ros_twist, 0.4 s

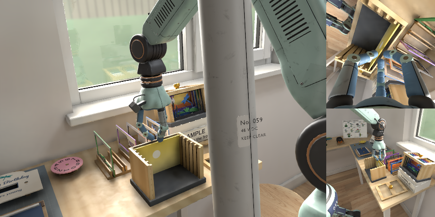R 373 217 135, -3 -1 -100, 95 30 -4, 15, tips 0 -16 147, 13 8 146, -13 8 146. Base. Camera -314 333 461, 92 -19 -33, -22 -97 -6

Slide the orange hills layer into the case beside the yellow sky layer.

twist: {linear: {x: 0.063, y: 0.005, z: 0.038}, angular: {x: 0.00, y: 0.00, z: 0.71}}
gripper: {position: 0.023}
thumb: {thumb_x: 0.000, thumb_y: -0.004, thumb_z: 0.000}
index: {index_x: 0.004, index_y: 0.002, index_z: 0.000}
middle: {middle_x: -0.005, middle_y: 0.002, middle_z: 0.000}
cmd_vel: {linear: {x: 0.000, y: 0.000}, angular: {z: 0.000}}
